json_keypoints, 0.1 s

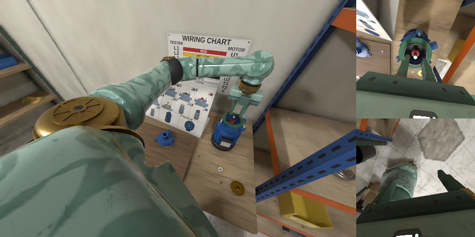R 258 -288 -13, 0 -1 -100, -12 -99 1, 110. L 540 235 232, -1 0 -100, 53 -85 0, 30. Base. Head 55 46. Camera 104 66 598, 40 57 -72, 82 -57 0
{"right": {"points": [258.2, -287.1, 107.1, 265.6, -223.5, -13.4, 250.2, -352.5, -12.3]}, "left": {"points": [540.8, 235.6, 351.8, 553.4, 213.7, 231.8, 526.9, 256.4, 231.8]}, "base": [0.0, 0.0, 0.000], "head": [0.961, 0.803]}

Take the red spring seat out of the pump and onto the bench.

{"right": {"points": [258.1, -287.0, 107.1, 265.5, -223.4, -13.4, 250.1, -352.5, -12.3]}, "left": {"points": [540.3, 236.0, 346.4, 553.0, 214.3, 226.4, 526.5, 256.9, 226.4]}, "base": [0.0, 0.1, 0.000]}
